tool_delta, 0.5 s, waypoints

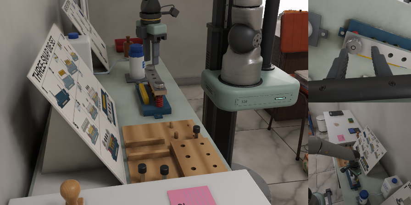R -14 328 1011, 0 100 0, 55 0 -83, 38. Camera 421, -1 43 90, 100 1 0

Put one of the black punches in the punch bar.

R475606498500501458500
